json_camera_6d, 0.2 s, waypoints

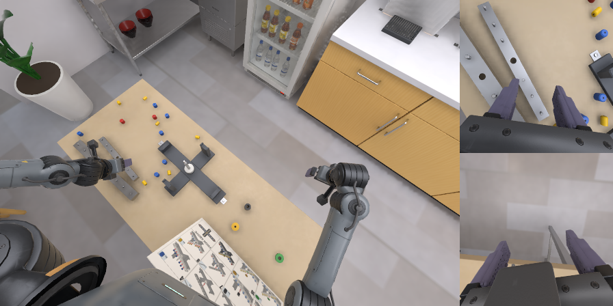R 351 101 735, 9 18 98, 90 41 -16, 94. L -449 42 793, -6 -8 99, 99 -12 5, 56. Base. Head 26 69. Camera 1685, 0 -36 -93
{"right": {"position": [0.351, 0.101, 0.735], "rotation": [0.432, -0.893, 0.124, 0.897, 0.413, -0.157], "gripper": 0.094}, "left": {"position": [-0.449, 0.042, 0.793], "rotation": [-0.120, -0.989, -0.091, 0.991, -0.124, 0.046], "gripper": 0.056}, "base": [0.000, 0.000, 0.000], "head": [0.456, 1.200]}

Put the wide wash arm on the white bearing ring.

{"right": {"position": [0.351, 0.101, 0.735], "rotation": [0.432, -0.893, 0.123, 0.897, 0.413, -0.157], "gripper": 0.094}, "left": {"position": [-0.491, 0.043, 0.793], "rotation": [-0.382, -0.917, -0.110, 0.905, -0.396, 0.154], "gripper": 0.056}, "base": [0.000, 0.000, 0.000], "head": [0.456, 1.200]}
